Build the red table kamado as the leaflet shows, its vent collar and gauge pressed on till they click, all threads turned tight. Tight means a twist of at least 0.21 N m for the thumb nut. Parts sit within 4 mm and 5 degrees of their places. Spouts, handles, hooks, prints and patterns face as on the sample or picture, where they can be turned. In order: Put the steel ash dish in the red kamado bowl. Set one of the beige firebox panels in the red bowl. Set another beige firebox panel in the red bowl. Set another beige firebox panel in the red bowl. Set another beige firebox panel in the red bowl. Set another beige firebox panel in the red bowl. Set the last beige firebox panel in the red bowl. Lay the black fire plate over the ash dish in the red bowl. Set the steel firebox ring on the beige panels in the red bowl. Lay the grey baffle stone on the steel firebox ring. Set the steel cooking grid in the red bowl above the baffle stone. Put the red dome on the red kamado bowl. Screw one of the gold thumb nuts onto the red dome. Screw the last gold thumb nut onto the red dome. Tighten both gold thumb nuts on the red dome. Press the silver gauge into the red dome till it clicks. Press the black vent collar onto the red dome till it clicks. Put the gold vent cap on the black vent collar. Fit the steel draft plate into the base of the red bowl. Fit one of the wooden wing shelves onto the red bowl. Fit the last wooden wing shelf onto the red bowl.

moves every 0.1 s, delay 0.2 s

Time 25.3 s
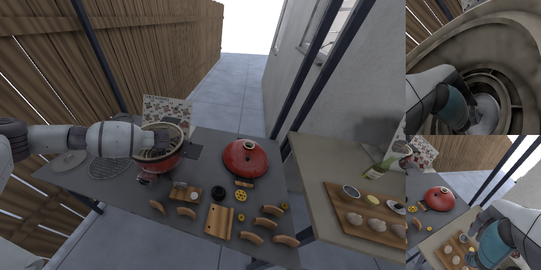C541 R648556268500600500495500600032t521532653i534584655m509584654e650555143 L439658388500600500568500427001t522457653i524427655m509444578e363559319 E516541

L500502500
hold
L500500500
hold
hold
hold
L500500500
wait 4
L500501500t501492498i501507498
L500502500t500501500i500499500
L500503499
Lt500501500
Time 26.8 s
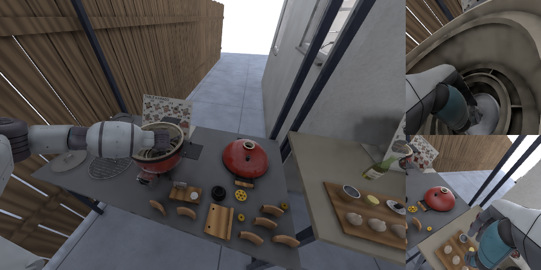C541 R648556268500600500495500600032t521532653i534584655m509584654e650555143 L439658388500600500568500427002t522458653i524427655m509444578e363559319 E516541

Lt500501500i500500499
Lt500501500i500499500
Lt500505500i499494500m500500502
Lt500508500i499492500m500501506
Lt500506500i499494500m500501505
Li499498500m500501508
